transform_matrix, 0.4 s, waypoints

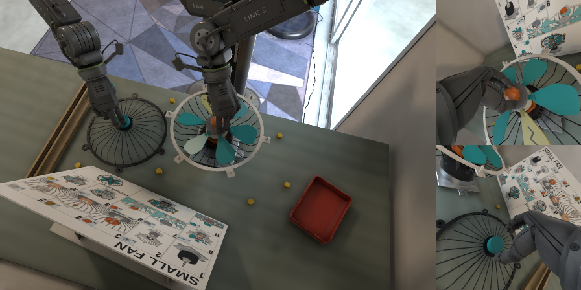R 479 -193 101, 0 0 -100, 81 58 0, 55, tips 12 5 104, 20 73 106, 5 73 105, -8 34 56, -18 33 50. L 463 82 160, -1 -1 -100, -82 -57 1, 23, tips 11 -22 104, 20 -58 105, 5 -57 105, -8 -34 49, -18 -34 44. Base. Camera 793 144 732, -42 -7 -90, -25 97 4
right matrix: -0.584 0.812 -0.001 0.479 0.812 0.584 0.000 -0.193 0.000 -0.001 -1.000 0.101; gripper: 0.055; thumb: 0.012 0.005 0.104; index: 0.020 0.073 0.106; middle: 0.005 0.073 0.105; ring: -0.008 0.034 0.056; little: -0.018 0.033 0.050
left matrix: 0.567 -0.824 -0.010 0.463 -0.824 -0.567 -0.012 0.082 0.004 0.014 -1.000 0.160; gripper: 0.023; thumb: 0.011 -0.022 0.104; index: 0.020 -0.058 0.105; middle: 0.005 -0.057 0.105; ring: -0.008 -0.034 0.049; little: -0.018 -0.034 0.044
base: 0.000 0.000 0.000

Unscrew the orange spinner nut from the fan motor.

right matrix: -0.584 0.812 -0.001 0.480 0.812 0.584 -0.001 -0.193 0.000 -0.001 -1.000 0.101; middle: 0.005 0.074 0.105; little: -0.017 0.033 0.050
left matrix: 0.224 -0.975 -0.003 0.464 -0.975 -0.224 0.004 0.083 -0.005 0.002 -1.000 0.161; gripper: 0.028; thumb: 0.011 -0.020 0.104; index: 0.021 -0.061 0.105; middle: 0.005 -0.060 0.105; ring: -0.008 -0.034 0.050; little: -0.018 -0.034 0.045
